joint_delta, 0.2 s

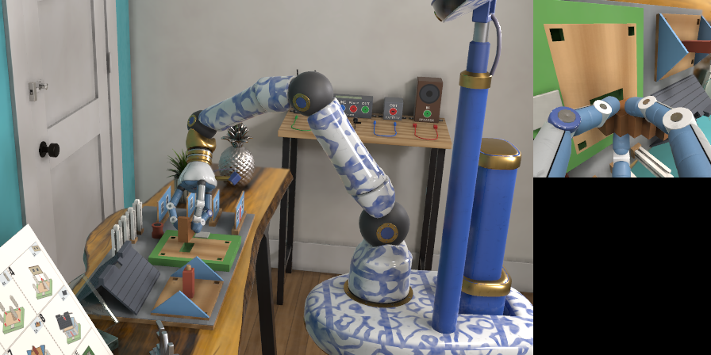R joints 0 27 -31 97 47 87 -97, 492 -28 80, 2 64 -77, 62 59 51, 20, tips 0 -12 148, 10 6 148, -27 15 145. Torso joints 521. Base. Camera 316 1500 753, 1 -94 -34, -100 -2 3

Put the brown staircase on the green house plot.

R504515509493494505477486t500501500i495500498m508497498 B500500500
